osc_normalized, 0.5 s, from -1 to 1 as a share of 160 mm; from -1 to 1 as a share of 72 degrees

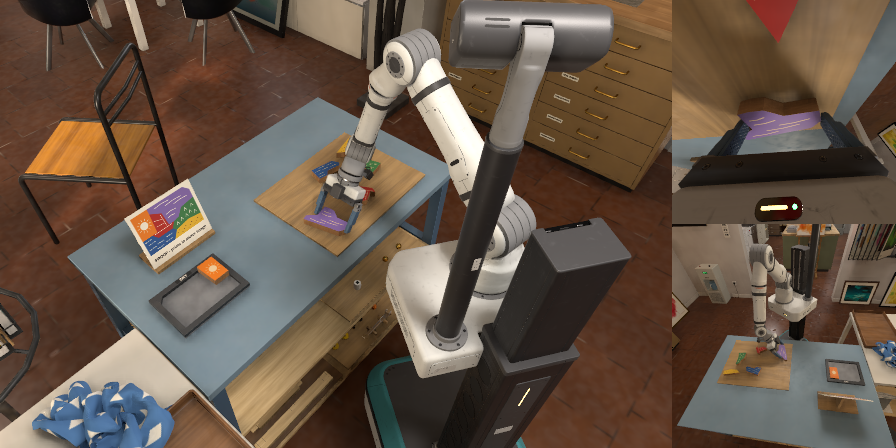R 411 288 37, -30 42 -86, -81 -59 0, 104. Base. Camera -584 514 1138, 65 -15 -74, -23 -97 0

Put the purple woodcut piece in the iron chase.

[-0.001, 0.014, 0.134, 0.000, 0.000, 0.000, -0.73, 0.000, 0.000, 0.000]
